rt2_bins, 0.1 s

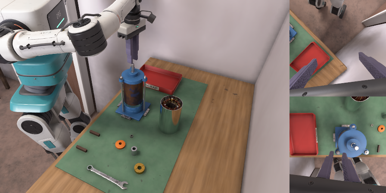R 447 -44 256, 0 0 -100, -57 -82 0, 26. L 392 274 302, 0 0 -100, -50 87 0, 128. Base. Camera 484 -860 737, 2 76 -65, 100 -1 2

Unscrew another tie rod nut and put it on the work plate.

0 128 128 124 128 128 127 203 128 128 128 128 128 128 0 128 128 128
